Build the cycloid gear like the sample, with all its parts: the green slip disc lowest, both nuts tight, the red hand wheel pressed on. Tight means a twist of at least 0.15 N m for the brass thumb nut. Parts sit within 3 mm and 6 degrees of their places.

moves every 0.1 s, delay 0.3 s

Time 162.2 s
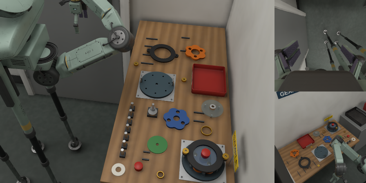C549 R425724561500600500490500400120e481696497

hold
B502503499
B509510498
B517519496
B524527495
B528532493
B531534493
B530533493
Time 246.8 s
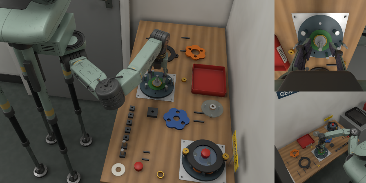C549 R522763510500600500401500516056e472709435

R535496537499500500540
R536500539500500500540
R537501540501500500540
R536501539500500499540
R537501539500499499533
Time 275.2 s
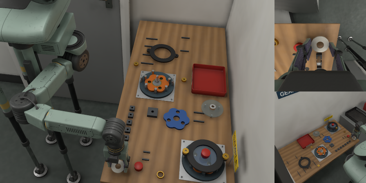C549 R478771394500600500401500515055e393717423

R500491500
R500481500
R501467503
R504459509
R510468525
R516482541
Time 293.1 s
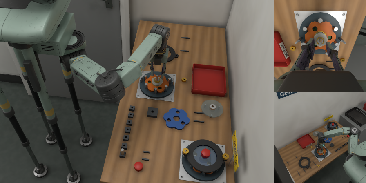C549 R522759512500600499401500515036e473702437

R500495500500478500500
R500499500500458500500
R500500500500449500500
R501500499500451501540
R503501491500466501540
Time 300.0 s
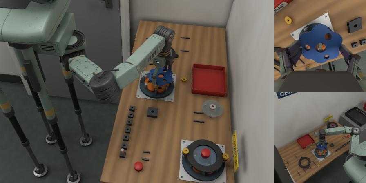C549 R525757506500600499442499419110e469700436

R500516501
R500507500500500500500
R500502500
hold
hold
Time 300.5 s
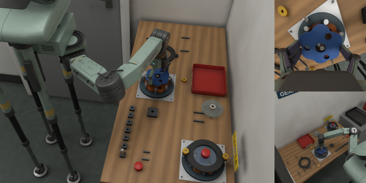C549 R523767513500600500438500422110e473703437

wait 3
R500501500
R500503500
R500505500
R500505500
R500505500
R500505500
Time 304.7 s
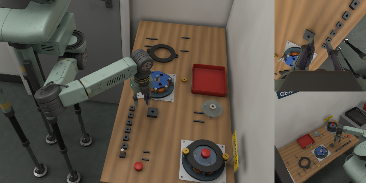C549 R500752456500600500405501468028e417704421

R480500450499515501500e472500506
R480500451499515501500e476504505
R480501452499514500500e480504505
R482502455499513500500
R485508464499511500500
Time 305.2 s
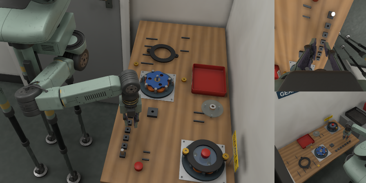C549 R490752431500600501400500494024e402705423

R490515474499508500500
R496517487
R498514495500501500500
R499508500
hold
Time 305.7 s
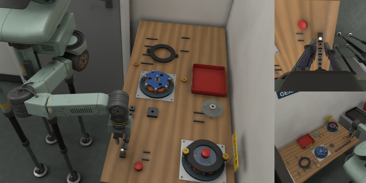C549 R482757411500600500401500514024e394709425

R501500500
hold
hold
hold
hold
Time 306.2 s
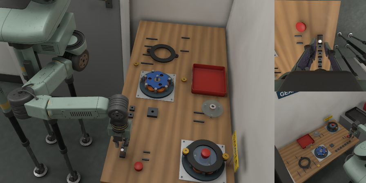C549 R482760410500600500401500514025e393711424

R500506500
R500512500
R501514500500501501500
R501514500
R500512500499500500500
R499509500
R500505500
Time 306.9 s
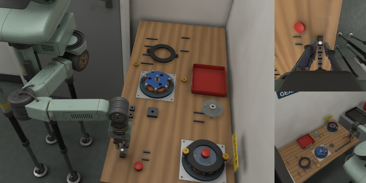C549 R482764410500600500401500515024e393713424

hold
R500500500
R500500500500500500476
hold
hold
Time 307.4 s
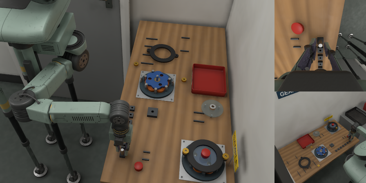C549 R482768410500600499401500515025e393714424

hold
hold
hold
hold
hold
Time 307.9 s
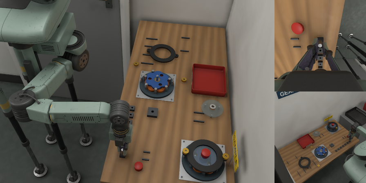C549 R482768410500600499401500515012e393714424

R500498500
R500491500
R500484500
R500483500
R500486500
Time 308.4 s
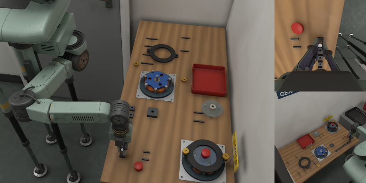C549 R482767411500600500401500515011e393714424

R500492499
hold
hold
R500500501
R500498501
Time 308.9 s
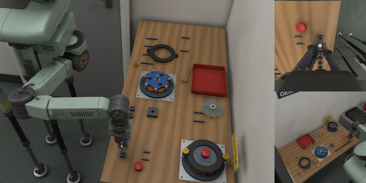C549 R482761410500600499401500515011e394711424

R500491500
R500481500
R502468504
R505461511
R511471526
R518486540
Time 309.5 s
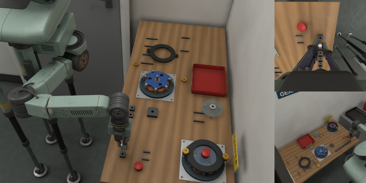C549 R482757411500600499401500515011e394709425

R522495548
R522498549
R522500550e523487499
R522500550e526486500
R522500550501500500500e530487500
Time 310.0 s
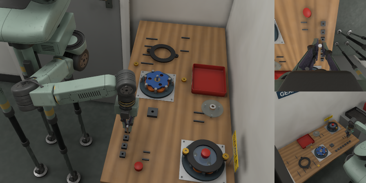C549 R489744427499600499401500515011e401700425

R522500548e535497497
R522500549e540505495
R521501548
R522500549e545500501
R522500550e549503503
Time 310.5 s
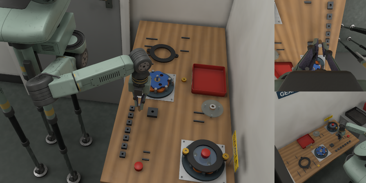C549 R501744454499600499401499515011e417694425

R522501549e548499508
R522500549e549501511
R522499549e552505514
R522500548e549500519
R522500549e547496524
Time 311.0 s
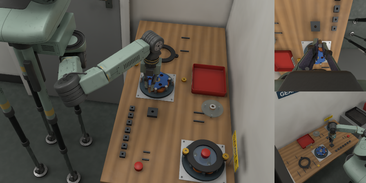C549 R512744481499600499401499515011e442694427

R522500549e549505525
R521501547e546508526
R520503544
R515511534
R510520523
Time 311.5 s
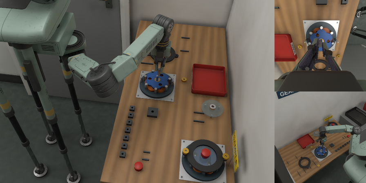C549 R524744508499600499401499515011e469695438

R506527511
R502528503
R500522500
R500515500
R500508499
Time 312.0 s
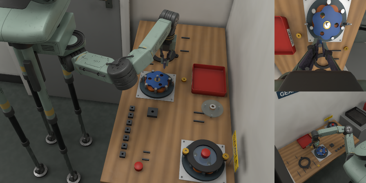C549 R531754525499600499401499515011e484699448

hold
hold
hold
hold
hold
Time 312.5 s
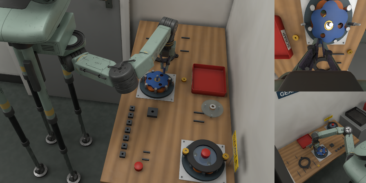C549 R531760525499600500401499515011e485701448

hold
R500500501500500501500
R500502501
R500504500500500501500
R500506500
R500507500
R500508500
R500507500
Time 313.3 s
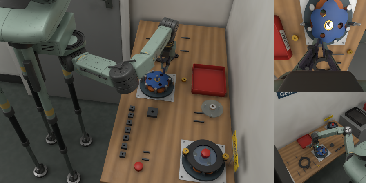C549 R531761525498600500401498515011e485702448

R500505500
R499503499
hold
R499501499
hold
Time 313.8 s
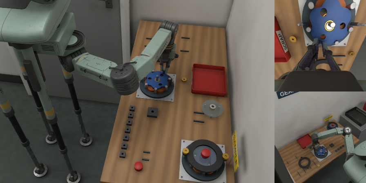C549 R531764525498600500401498515011e486703448

R500502500
R500503500
R500504500
R500504500
R500504500
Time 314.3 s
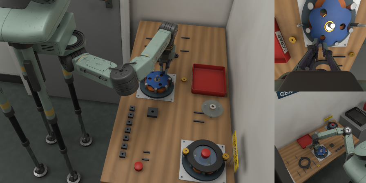C549 R531766525498600500401498515011e486704447

R500503500
hold
hold
hold
R500500500500500500514
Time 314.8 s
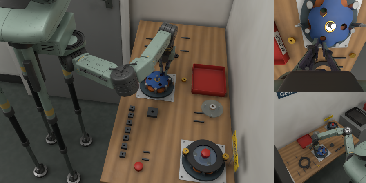C549 R531767525498600500401498515011e486705447

R500500500500500500508
hold
hold
hold
hold
R500491500
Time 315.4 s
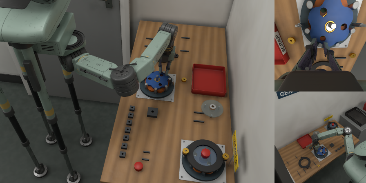C549 R531767525498600500401498515019e486705447

R501481499
R507472493
R515469485500500500521
R525479475
R534491466
R538499461
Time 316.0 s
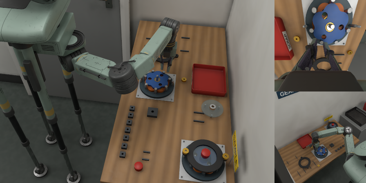C549 R533758523498600500401498515019e485702448

R538501462500500499500
R537501463
R537500463
R537501463499500499500
R538501463
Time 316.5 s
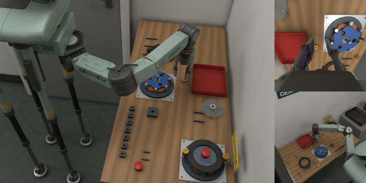C549 R552754504498600501401498515040e484703446

R538501462
R537500463499500498500
R536502465
R533505469
R526513476
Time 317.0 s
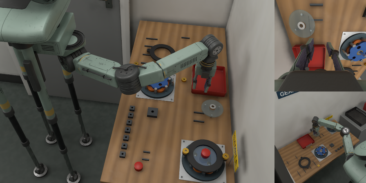C549 R573754483498600500401498515040e489706451

R516520485
R508519492
R503515498
R501508500500500499500
hold
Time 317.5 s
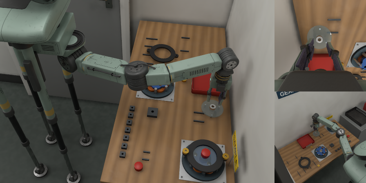C549 R586761470499600500401499515040e498712460

hold
hold
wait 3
R500506500
R500512500
R500515500
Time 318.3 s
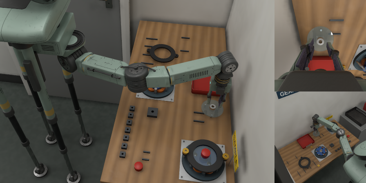C549 R587763470500600500401500515040e498713459

R500513500
R499510500
R499508500
R500506500
hold
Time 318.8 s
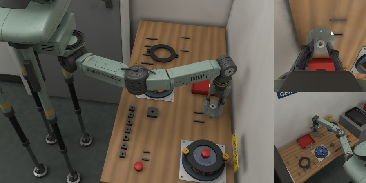C549 R587769470500600500401500515040e498715458

R500501500
R500500500500500500475
hold
hold
hold
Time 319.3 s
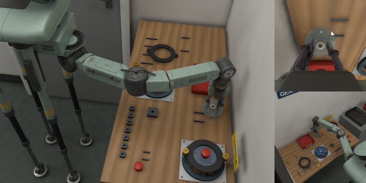C549 R586771471500600500401500515040e497717457

hold
hold
hold
hold
R500499500
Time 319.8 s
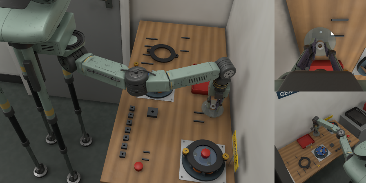C549 R586771471500600500401500515027e497717457

R500492500
R500484500
R500481500
R500484500
R500491500
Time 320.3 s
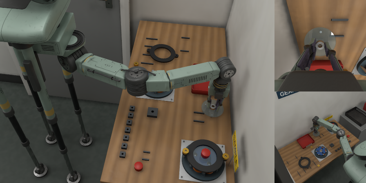C549 R586770470500600500401500515026e497716458

hold
R500500501
hold
R500499500
R500491499
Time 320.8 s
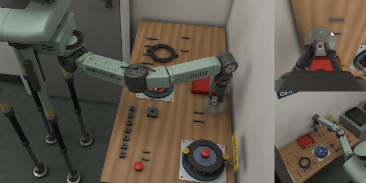C549 R586764470500600500401500515026e498713459

R500481500
R498469502500499500500
R494463504500498500500
R482467511500495500500
R469479520500492500500
